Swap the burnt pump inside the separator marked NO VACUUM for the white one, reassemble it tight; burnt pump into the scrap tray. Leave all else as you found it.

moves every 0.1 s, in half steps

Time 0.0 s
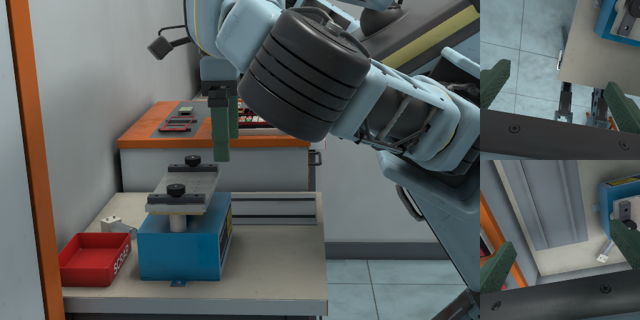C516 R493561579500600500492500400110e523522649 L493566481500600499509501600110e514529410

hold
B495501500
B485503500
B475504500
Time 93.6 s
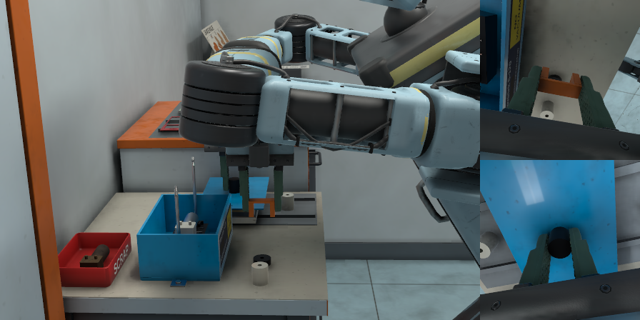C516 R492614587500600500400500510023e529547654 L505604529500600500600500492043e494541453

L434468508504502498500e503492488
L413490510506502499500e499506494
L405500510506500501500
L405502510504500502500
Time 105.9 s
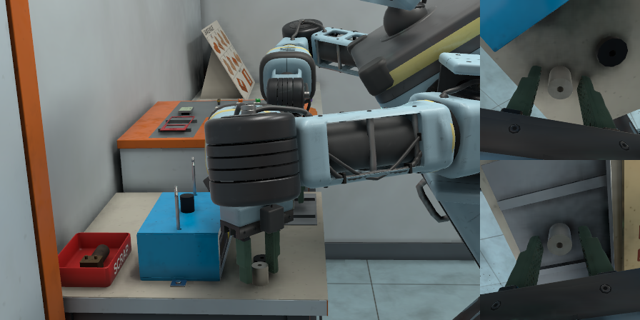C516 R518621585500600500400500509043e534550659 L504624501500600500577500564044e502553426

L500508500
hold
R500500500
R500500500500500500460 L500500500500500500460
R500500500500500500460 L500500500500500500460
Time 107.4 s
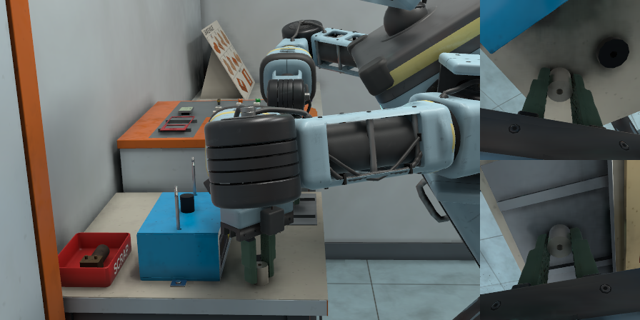C516 R518621585500600500400500509025e534550659 L504623501500600500577500564025e502553426

R500442500 L500442500e505462493
R500422500 L502418500
R498408502 L502404502
R498406502 L502404500500500498500
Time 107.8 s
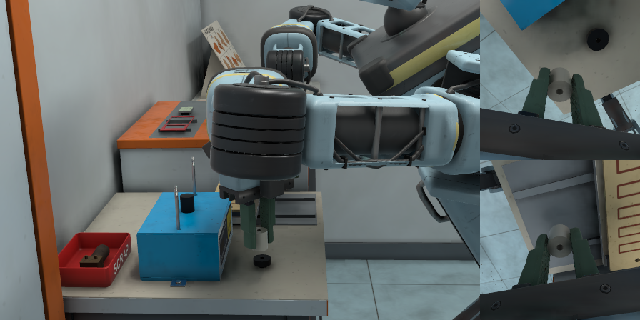C516 R518605585500600499400500509025e538541659 L504607501499600500577500564025e504544425

R498404498502500500500 L498402500e514448499
R494406497e509450489 L496404500500502498500e514448501
R483412487e498452480 L482410506500512500500e508458505
R468424477e481458470 L465420509500526500500e503470512
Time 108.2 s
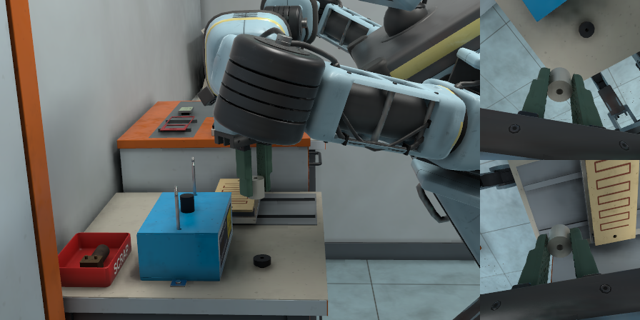C516 R517584583500600500400500509025e539531657 L502586501500600500579500561025e506533425

R446454461e460470455 L437452514500544500500e490490521
R429484448e445482443 L415482519500560500500e479510530
R422500441e440490437 L405498520500566500500e475518534
R420500441e442492435 L405502520502566502500e477518540
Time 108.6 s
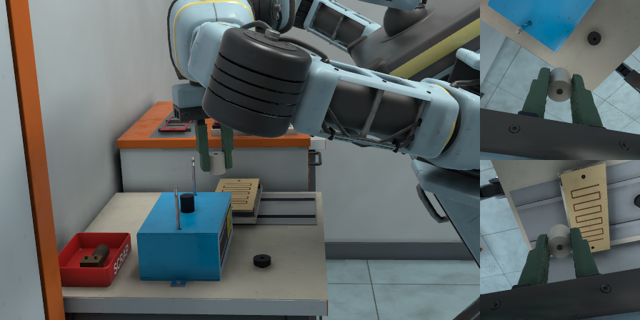C516 R503578573501600500400501508025e529526646 L485580505501600500597499525025e503534431

R420500441 L419512519502558504500
R422502441 L435522514500544504500
R422502441 L462526507500526502500
R423504443500500502500 L488524503
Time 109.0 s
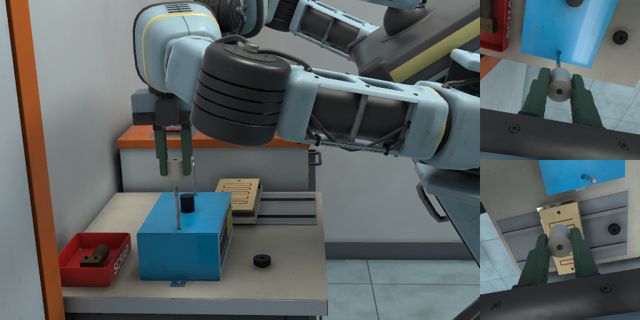C516 R486578560501600500400501508025e517526630 L472583508501600500600499492025e499538437

R431512450 L500520500
R446518461 L500516500
R470522479
R489522493e495504490
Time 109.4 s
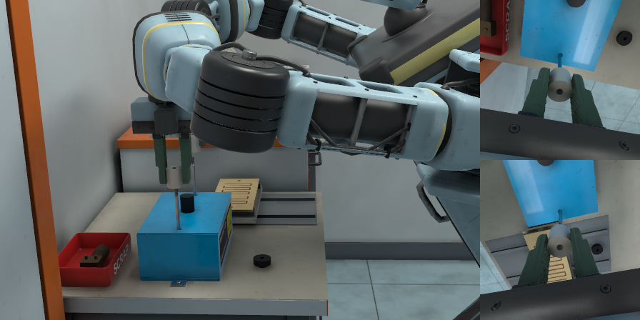C516 R475581551500600500400500508025e511529619 L472586508500600500600500491025e499539437

R498520500
R500516500
L500506500
hold
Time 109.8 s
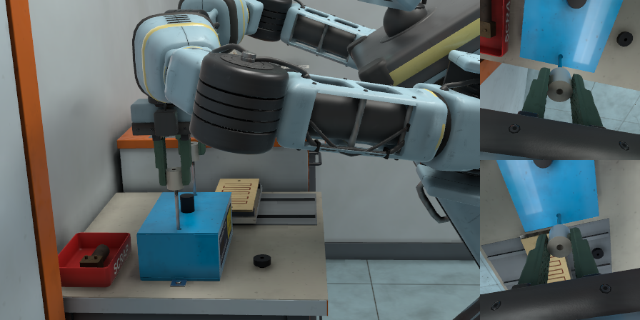C516 R475584551500600500400500508025e511529619 L471587508500600500600500491025e498540437

R500500500
hold
R500502500
R500508500 L500508500
R500516500 L500516502
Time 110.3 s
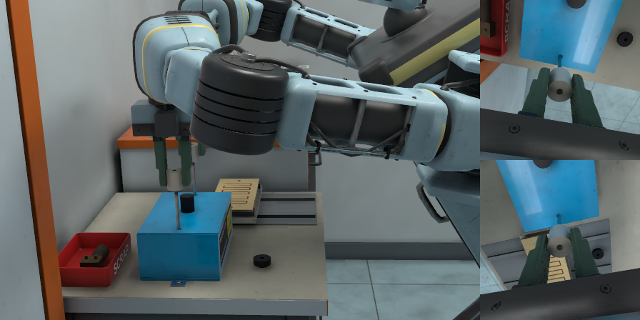C516 R475585551500600500400500509025e511530619 L472587508500600500600500491025e498540437

R500520500 L500518502
R500516500 L500516500
hold
R500512502
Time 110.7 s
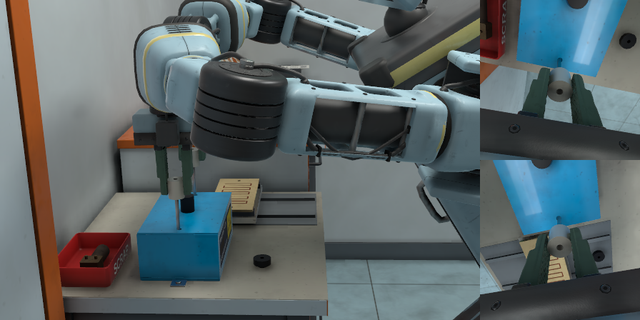C516 R475587551500600500400500509025e510531619 L472590508500600500600500491025e498542437

hold
hold
R500510500
R498508500
R500506498
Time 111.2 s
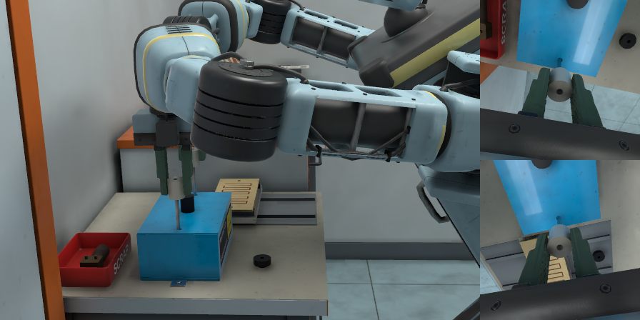C516 R475587551500600500400500509025e510531619 L472590508500600500600500491025e498542437

hold
R502506498
R504506500
R502506502
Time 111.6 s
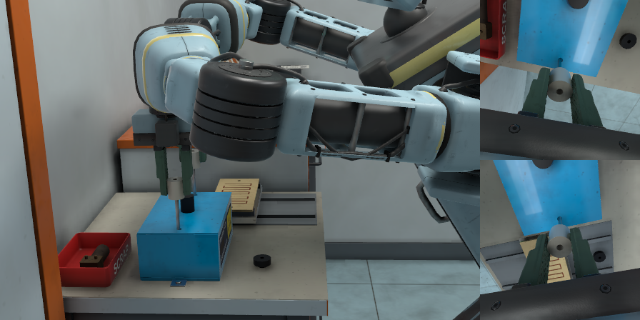C516 R475588551500600500400500509025e510531619 L472591508500600500600500491025e498542437

hold
R498500500
hold
R500502498
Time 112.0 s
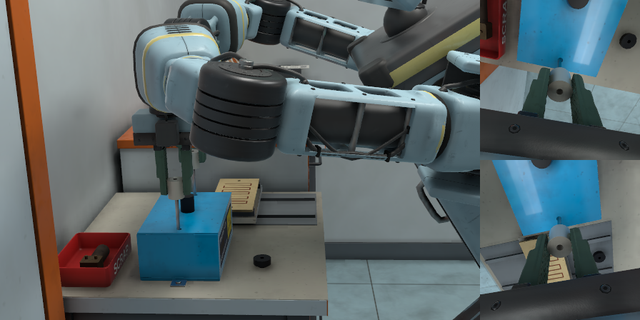C516 R475588551500600500400500509025e510531619 L472590508500600500600500491025e498542437

R500504500
hold
hold
hold
R500508500 L500510500
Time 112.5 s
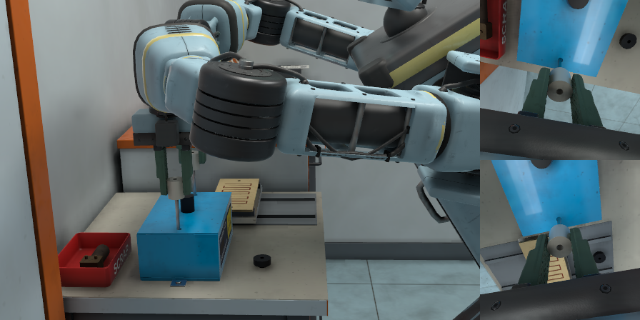C516 R475588551500600500400500509025e510531619 L472590508500600500600500491025e498542437

R502520500 L500522500
R502536500 L500536500e498510500
R500546500 L500546500
R500544500500498500500 L498544500
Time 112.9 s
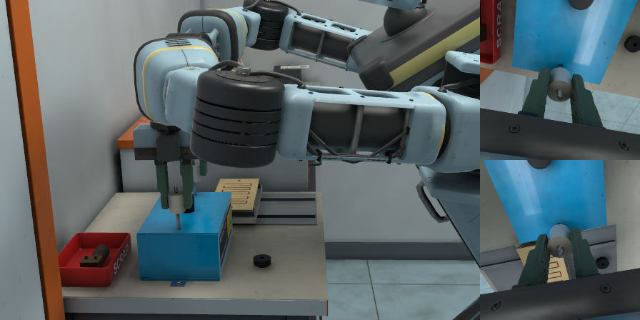C516 R475595551500600500400500509025e509535620 L472598508500600500600500491025e498545436

R500536500 L498538498
R500524500 L500524498
R500514500 L500514498
R500506500
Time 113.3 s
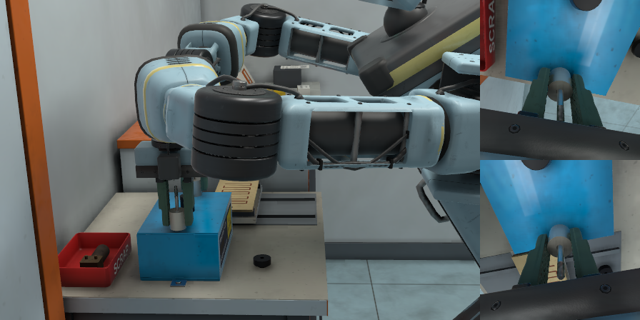C516 R475601551500600500400500508025e508538620 L472603508500600501600500491025e498548436

R500502500500500500519 L498500498498500500519
L498500500
L500500500
hold
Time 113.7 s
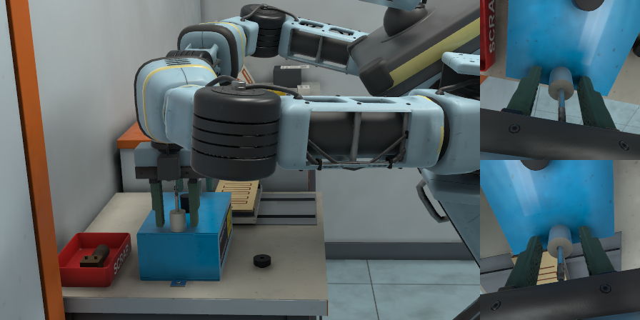C516 R475602551500600500400500508044e508538620 L472604508500600500600500491044e497548436

hold
hold
R500486500 L500488500
R500470500 L500470500
R500446500 L502444500
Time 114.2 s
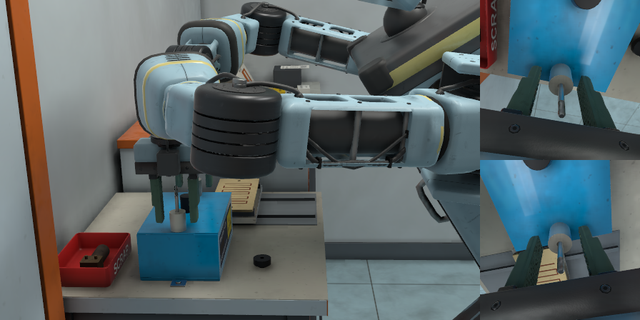C516 R475598551500600500400500508044e509536620 L471601508500600500600500491044e498547436

R503426506e512460501 L506426499500496500500e506462503
R512422527e524456522 L518428494500482500500e509456493
R525438552500502500540 L533440489500464500503e515464485
R537464573500502500540 L545462484500436500500e518474474
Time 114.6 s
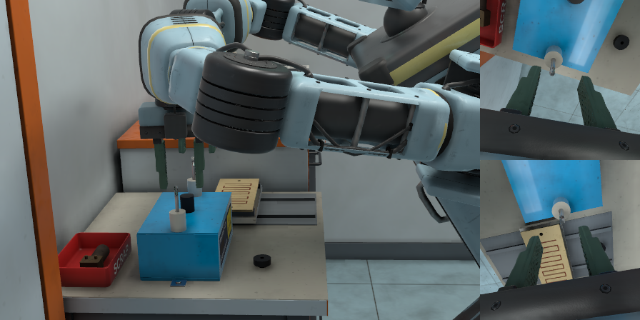C516 R478583556500600500400500508045e514529625 L475586507500600500600500505047e500538435

R542488587500500500540 L554482479500414498500e521476468
R544500592500500498540 L562494476500404498500e523480466
R544508592500500498532 L566500476500402498500e525482464
R541530583 L568502474500402498500e527480465
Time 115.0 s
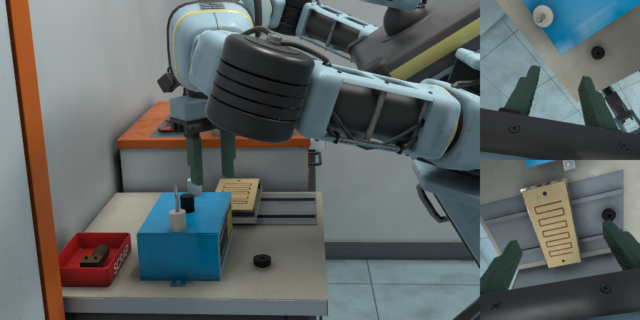C516 R487582576500600499400500508102e525530644 L488584502500600500574500567047e505534427

R534554569 L568500474500400498500
R522574544 L566502474500400498500
R510578521 L560506477500404498500
R505560506 L552518479500418498500e522488478
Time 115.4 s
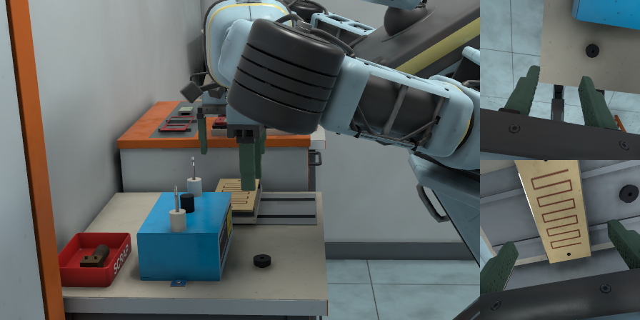C516 R492597587500600500400500509106e531538654 L503584497499600500509500600047e511530420

R502538500 L543534484500438498500
R500518500 L525554490500464500500
L510570495
L502560498
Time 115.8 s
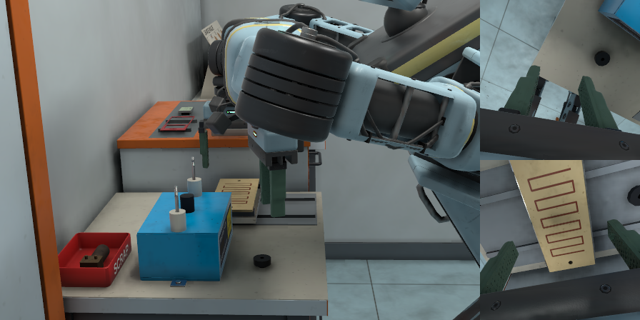C516 R492602587500600500400500509106e531540654 L509595494500600500479499598047e512533418

L500538500
L500518500
L500506500
hold
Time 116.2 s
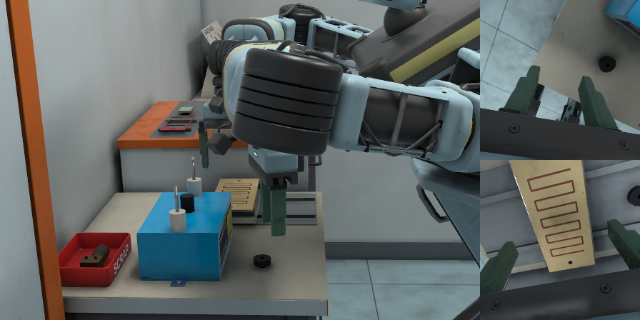C516 R492602587500600500400500509106e531540654 L509600494500600501479499598047e511536418

hold
R500510500
R500524500
R500546500e494512497
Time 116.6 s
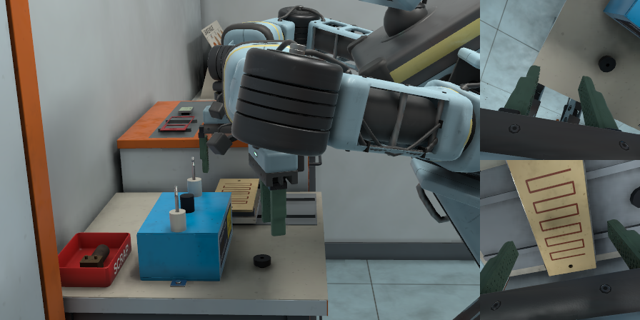C516 R492605587500600500400500509106e530542654 L509600494500600501479499598047e510536418

R500560500e492520497
R502556500
R502544500
R500530500
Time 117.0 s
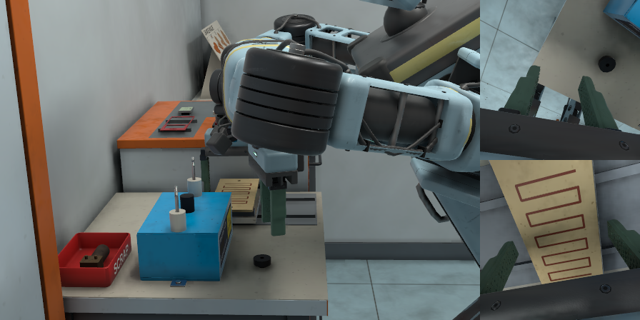C516 R492617587500600500400500509106e529546654 L509600494500600501479499598047e510536418

R500514498
R500506498
R500502500
hold
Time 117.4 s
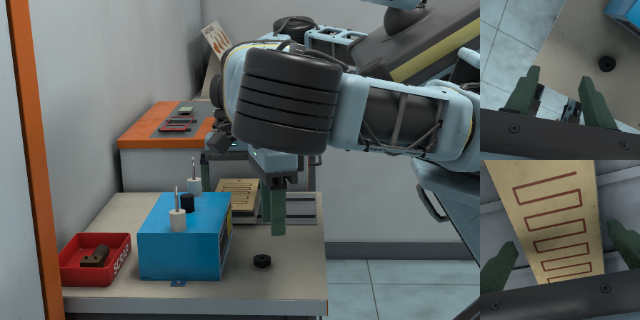C516 R492618587500600500400500509106e528547653 L509600494500600501479499598047e510536418

R500498500500500500460
R500500500500500500460
R500500500500500500460
R500500500500500500460
R500500500500500500490
R500500500500500500490
R500500500500500500490
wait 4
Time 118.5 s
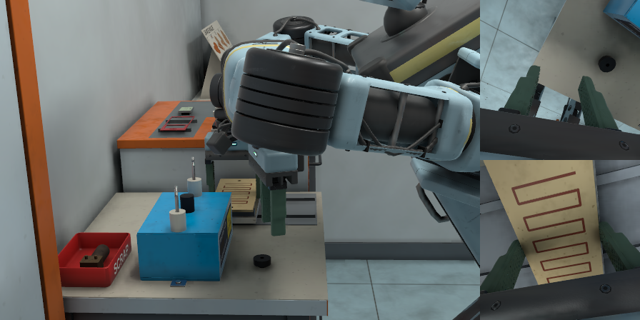C516 R492618587500600500400500509085e528547653 L509600494500600501479499598047e510536418

R500488500
R500470500
R500442500
R500420500
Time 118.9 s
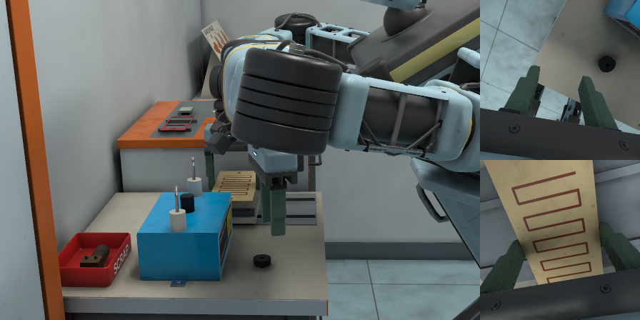C516 R492614587500600500400500509085e529545654 L509600494500600501479499598047e510536418

R498408500e512454499
R498406500e512452497
R495406492e503456488
R492412479e492458477
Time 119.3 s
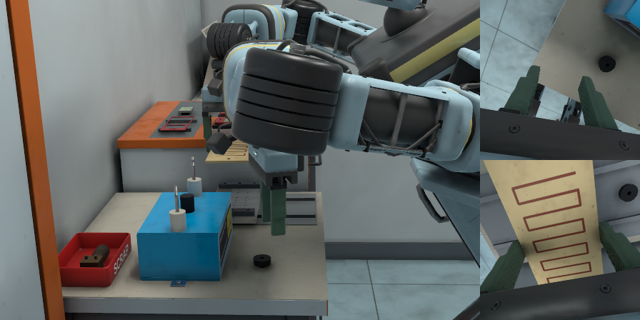C516 R492591586500600500400500509085e531535653 L509600494500600501479499598047e511536418

R486436455e474464460
R478462434e459470443
R471484418502500500500
R468496410
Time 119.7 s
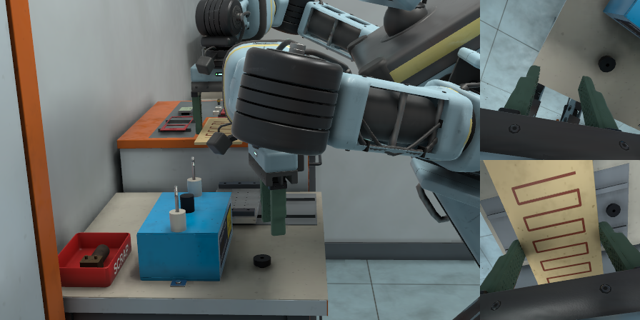C516 R488581573500600500400500508085e523528641 L509600494500600500479499598047e510536418

R470500408
R470500410
R470500410e463492417
R470500408e468492414
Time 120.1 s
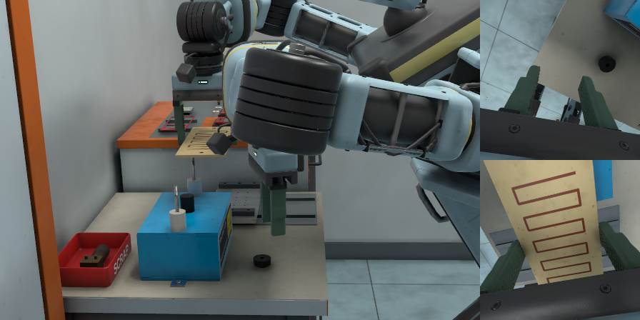C516 R481581553501600501400501508085e513527623 L509600494500600500479499598047e510536418

R468500408
R470502412
R475510424
R481516441
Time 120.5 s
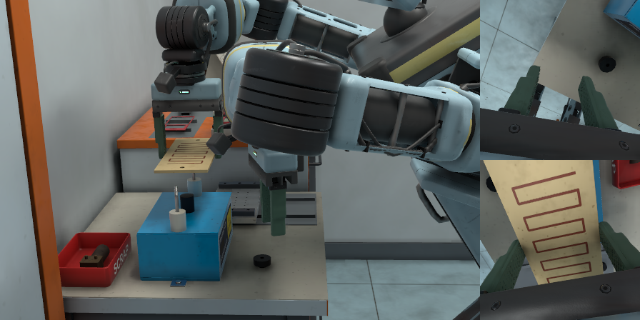C516 R475582534501600501400501508085e507528603 L509600494500600501479499598047e510536418

R489520469
R495520490
R498518500
R500514502
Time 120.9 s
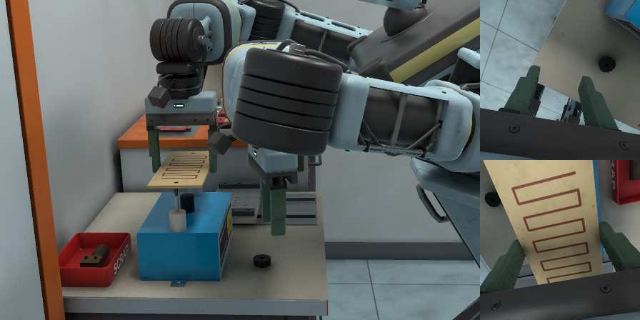C516 R473587530501600500400500508085e506531599 L509600494500600501479499598047e510536418

R502508500
hold
hold
R500498500
R500500500
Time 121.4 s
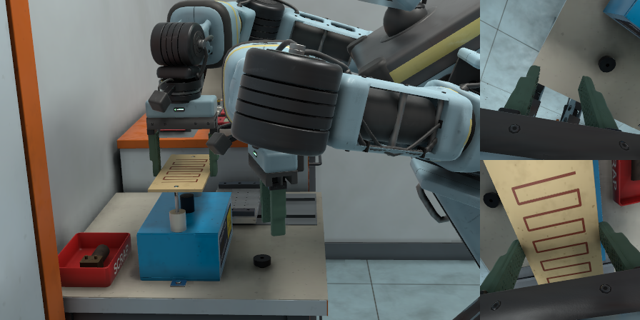C516 R473588530500600500400500508085e506531599 L509600494500600501479499598047e510536418

R500508500
R498516500
R498516502
R500514500
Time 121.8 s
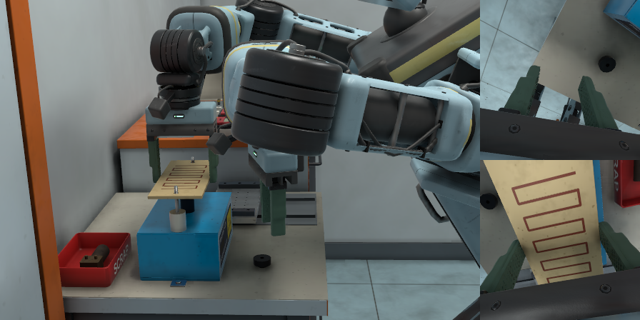C516 R473591530500600500400500509085e506533600 L509600494500600501479499598047e511536418

hold
hold
R500500500
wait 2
R500506500
